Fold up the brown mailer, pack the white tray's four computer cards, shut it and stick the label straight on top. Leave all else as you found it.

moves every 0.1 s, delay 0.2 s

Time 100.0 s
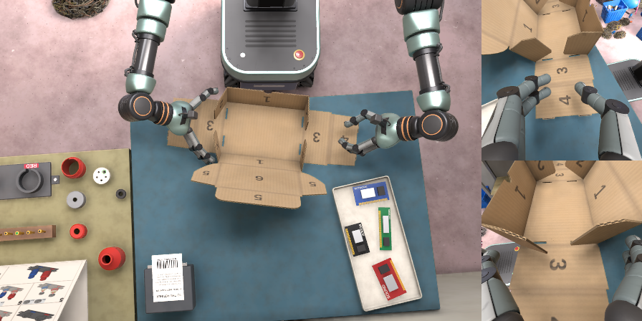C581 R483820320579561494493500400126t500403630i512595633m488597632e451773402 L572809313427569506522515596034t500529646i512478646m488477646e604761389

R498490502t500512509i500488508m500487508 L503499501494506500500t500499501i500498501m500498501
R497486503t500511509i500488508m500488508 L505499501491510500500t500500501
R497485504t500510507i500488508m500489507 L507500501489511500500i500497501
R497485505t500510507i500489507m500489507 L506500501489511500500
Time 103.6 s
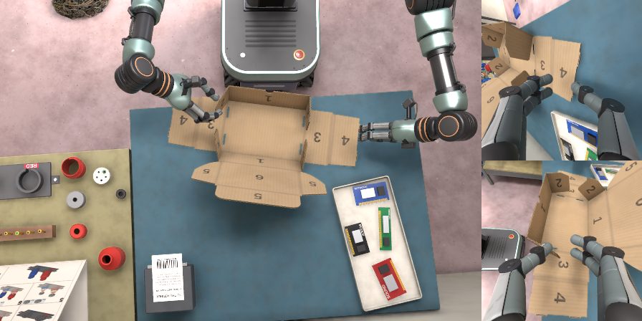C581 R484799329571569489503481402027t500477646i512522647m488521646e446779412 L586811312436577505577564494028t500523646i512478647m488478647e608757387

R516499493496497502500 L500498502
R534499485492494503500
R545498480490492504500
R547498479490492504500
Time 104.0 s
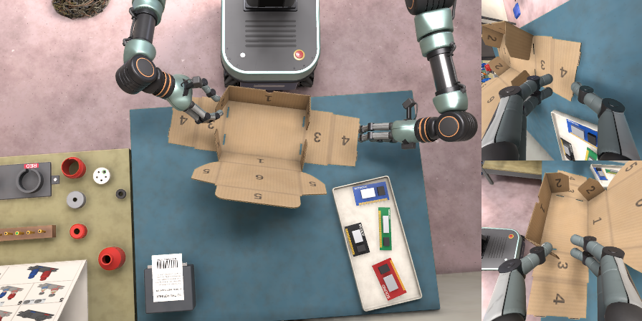C581 R488799327571570489506478403027t500477646i512522647m488521646e452780409 L586811312436577505577564494028t500523646i512478647m488478647e608757387

R546499480489493505500
R544503481489493504500
R534515485492494503500
R521527491495496502500
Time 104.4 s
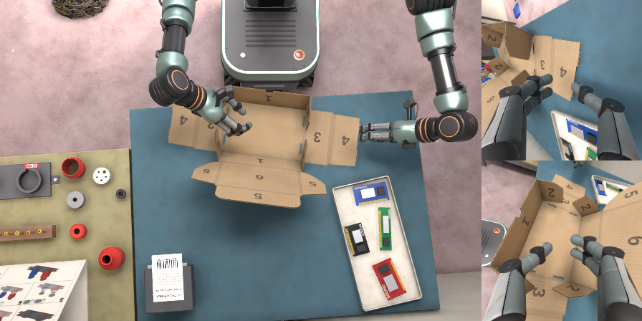C581 R509800317568572486520463409027t500477646i512522647m488521646e470778403 L586811312436577505577564494028t500523646i512478647m488478647e608757387

R510537496
R502539500
R499535502
R499527502
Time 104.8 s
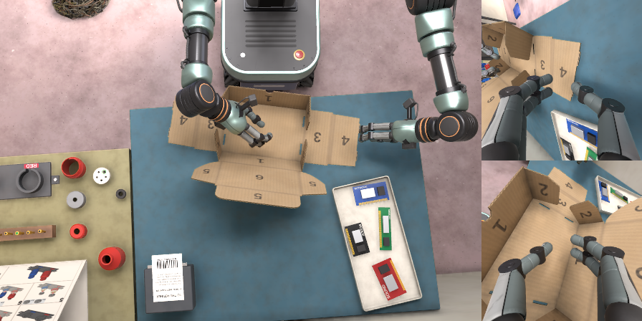C581 R515813314567573485524460412027t500477646i512522647m488521646e474778403 L586811312436577505577564494028t500523646i512478647m488478647e608757387

R499520501
R499515501499500501500
R499509501
hold
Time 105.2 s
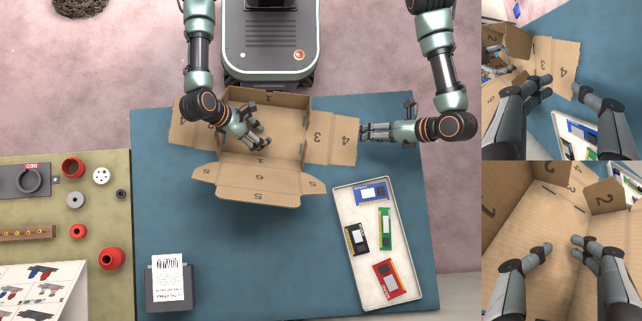C581 R515822314567572485524459412024t500480644i512522647m488521646e474778403 L586811312436577505577564494028t500523646i512478647m488478647e608757387

Rt500493502
Rt500492503
Rt500491503
Rt500490504
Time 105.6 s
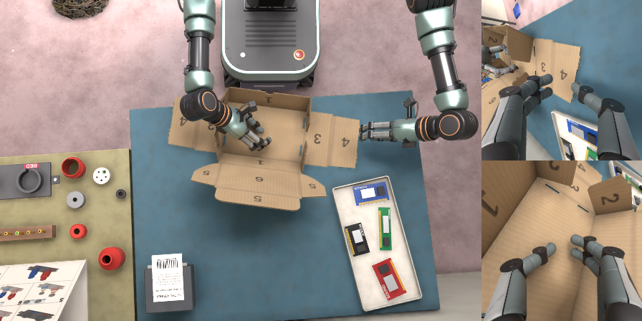C581 R515822315567573485524459412022t500482643i512522647m488521646e474778403 L586811312436577505577564494028t500523646i512478647m488478647e608756387

R498506501t500489504 L499499502 B500501499
R498506501500500500500t500488504 L498500503500499500500 B501504498
R497507503t500487504 L498500504 B502507496
R496507503500499501500t500487504 L498500505500499500500 B503509494
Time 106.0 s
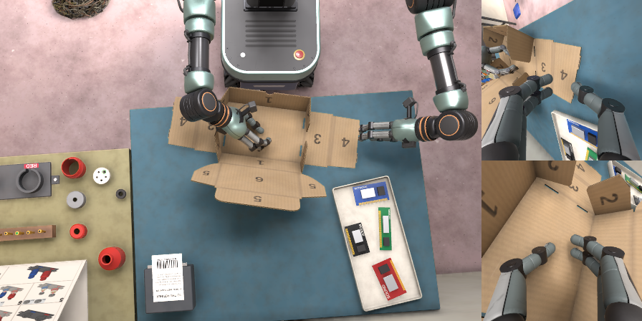C581 R515822314567572484524459412023t500481644i512522647m488521646e475778403 L586811313436577505577564494028t500523646i512478647m488478647e609758387

R496507504500498501500t500486504 L498500506500499500500 B504511492
R495507504 L496500507500498500500 B504513491
R495508505501498501500t500485503 L496499507500498501500 B504514490
R494508505t500485503 L495499509500498501500 B504515490
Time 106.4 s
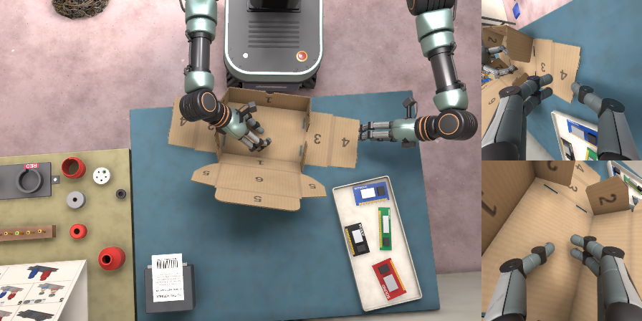C581 R515822314567572484524459412025t500480645i512522647m488521646e477778403 L586811312437577505577564494028t500523646i512478647m488478647e611763388

R494508506500498501500 L496499509500498500500 B505515490
R494508506500498500500t500484503 L495500508500498500500 B504514491
R495508506500498500500 L495499506 B504513491
R495508505 L495500506501499500500 B503511493
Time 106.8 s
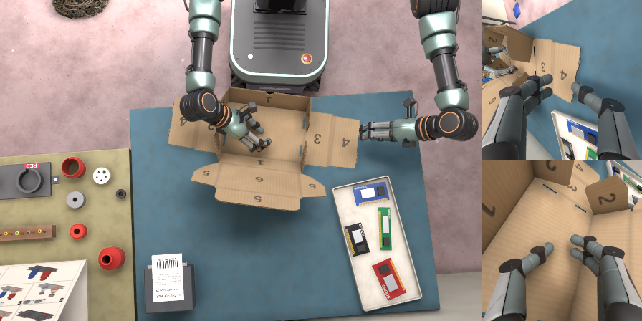C581 R515821314567572484523459412025t500479645i512522647m488521646e479778403 L586811312436577505577564494028t500523646i512478647m488478647e616768389

R496509506501499501500t500484504 L496499505500499500500 B503509494
R497509505501499501500 L498500504500499500500 B502506496
Rt500483504
L499499501
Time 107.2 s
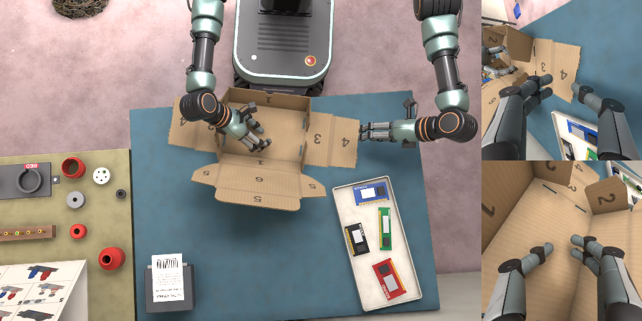C581 R515821314567572484523459412026t500478645i512522647m488521646e481778402 L586811312436577505576564494028t500523646i512478647m488478647e618771388

R498509503
hold
hold
R500500500500500500500 L497513495500502500500
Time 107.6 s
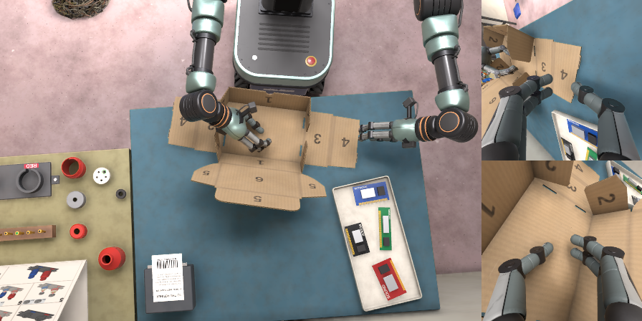C581 R515821314567572484523459412026t500478645i512522647m488521646e481778402 L586811312436577505576564494028t500523646i512478647m488478647e618771389

L494526492500504500500
L491527494
R499504503t500491501 L491517499
Rt500493501 L491509503
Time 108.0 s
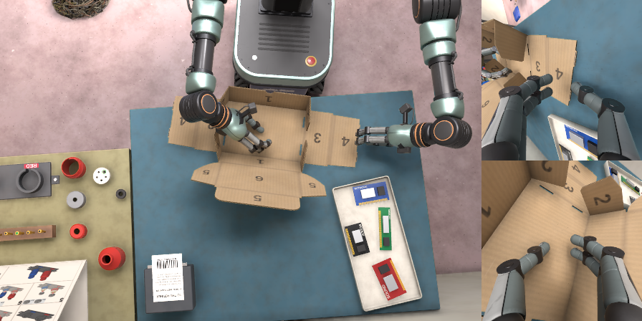C581 R516820313568572484523459412033t500472647i512522647m488521646e481778402 L583820310436576508576564491028t500523646i512478647m488478647e615768385

Rt500494501 L492504503
Rt500495501 L491502503t500501500
Rt500495501 L491501502
Rt500496501 L493501502
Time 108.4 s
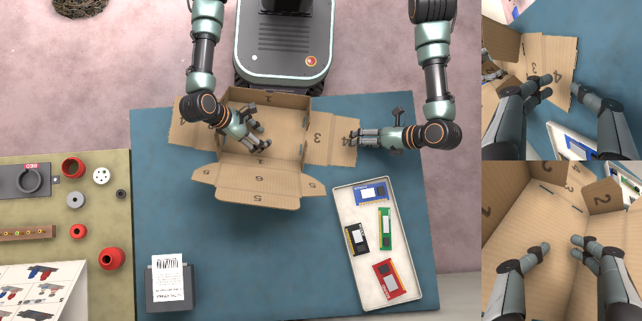C581 R516820313567572484523459412031t500473646i512522647m488521646e481778402 L580821310436577507576564491026t500521645i512478647m488478647e614769385

Rt500497501 L496500501t500503501
L497498501501500503500
Rt500498500 L498496501501500505500
Rt500498500 L498493501501500507500
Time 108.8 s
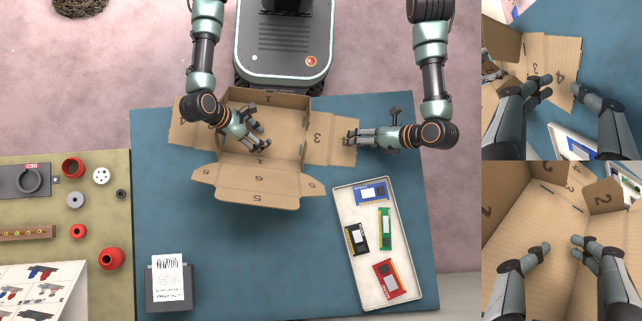C581 R515821313567572484523459412030t500474646i512522647m488521646e481778402 L580821310436576507576565491028t500523645i512478647m488478647e613769385

Rt500499500 L498491501501500508500
Rt500499501 L499488501501500510500
Rt500499501 L498487502501500511500t500497499
Rt500499501 L497486502501500511500t500496499
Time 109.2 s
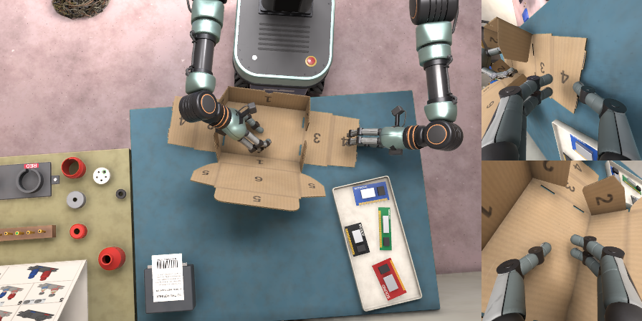C581 R515821313567572484523459412028t500476645i512522647m488521646e481778402 L579817310427568509567574492031t500527646i512478647m488478647e615767384

L494485502501500510500
L490484502501500506500t500495499
L487484503
L485486503t500495499
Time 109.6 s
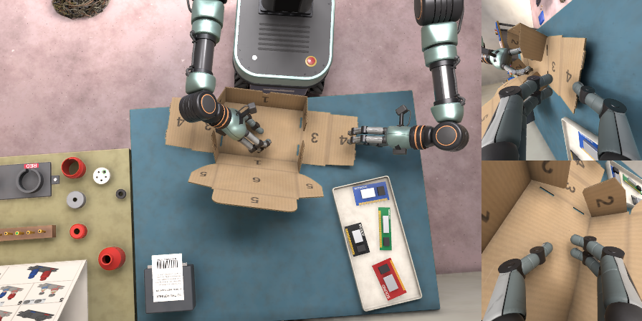C581 R515821313567572484523459412027t500477645i512522647m488521646e481778402 L577811311420559509559581493029t500524646i512478647m488478647e617767384

L485489503
L491494502t500500501
Lt500502500
Lt500502500
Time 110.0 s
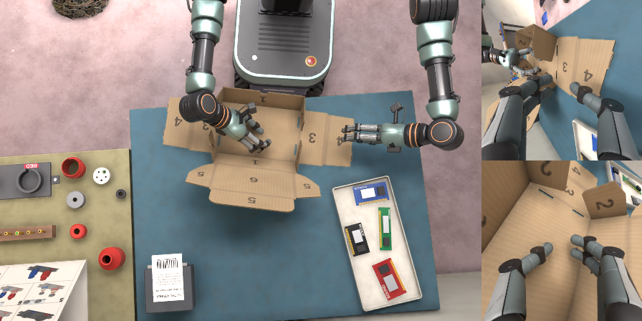C581 R515821313567572484523459412027t500478645i512522647m488521646e481778402 L572808311420559509559581493025t500521645i512478647m488478647e614768385

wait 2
L501499501
L510502500499500496500
L519507499499500492500
Rt500496501 L521514499499500490500
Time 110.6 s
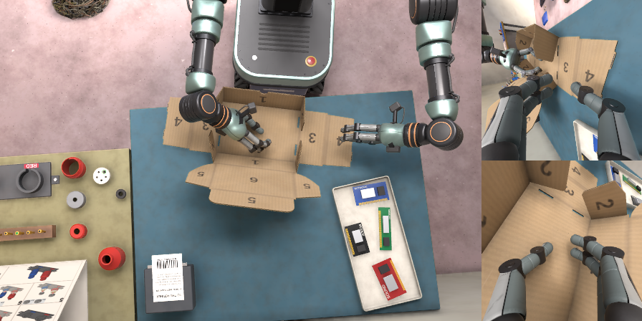C581 R515821313567572484523459412027t500478645i512522647m488521646e481778402 L574808311421560509560580493027t500523645i512478647m488478647e615768385

L517519499499500490500
L511523500498500490500
L507523500498500489500
L502515501
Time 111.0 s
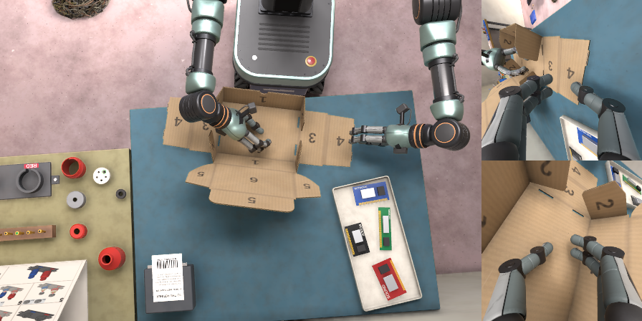C581 R515821313567572484523459412027t500478645i512522647m488521646e481778402 L581816310430571508571570492027t500523645i512478647m488478647e616768385

L500505501500500497500
hold
hold
hold
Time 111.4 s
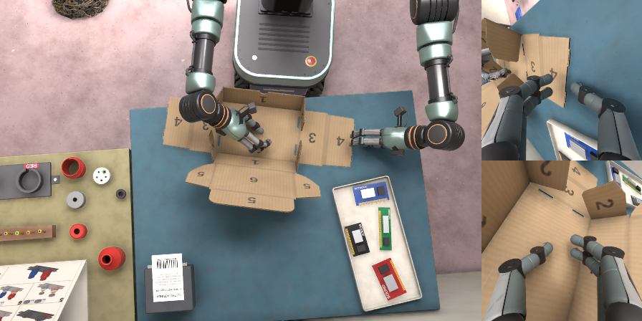C581 R515821313567572484523459412027t500478645i512522647m488521646e481778402 L582820310435575508575566492027t500523645i512478647m488478647e615768385

hold
L500499501
hold
Rt500496501
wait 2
R495501505500502500500
R490502507501504501500
R490506507
R495510504
